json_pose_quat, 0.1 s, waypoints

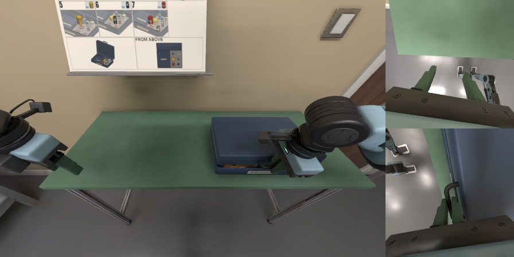R 419 -249 97, 12 1 -99, 99 1 12, 10. L 387 334 151, 8 -3 -100, -17 -98 1, 60. Base. Head 0 44. Camera 218 0 456, 72 0 -69, 0 -100 0
{"right": {"position": [0.419, -0.249, 0.097], "rotation": [0.041, 0.701, 0.710, 0.046], "gripper": 0.010}, "left": {"position": [0.387, 0.334, 0.151], "rotation": [0.010, 0.995, -0.086, 0.043], "gripper": 0.060}, "base": [0.000, 0.000, 0.000], "head": [0.002, 0.768]}

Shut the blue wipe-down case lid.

{"right": {"position": [0.417, -0.249, 0.093], "rotation": [0.037, 0.704, 0.708, 0.038], "gripper": 0.000}, "left": {"position": [0.387, 0.333, 0.150]}, "head": [-0.007, 0.762]}
